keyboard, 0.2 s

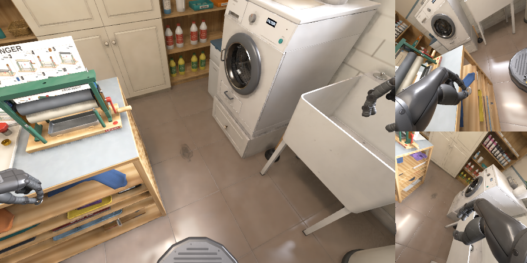R 395 276 266, 0 100 0, -34 0 94, 33, tips 15 23 125, 24 70 126, 6 71 126, -10 40 66, -21 39 60. L -485 529 184, 0 100 0, -65 0 -76, 0, tips 20 -42 125, 22 -59 125, 6 -44 74, -10 -40 67, -22 -39 60. Base. Head 0 50. Camera 1439, 0 77 64, 100 0 0

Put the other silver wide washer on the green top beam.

B -2 53 -2.6
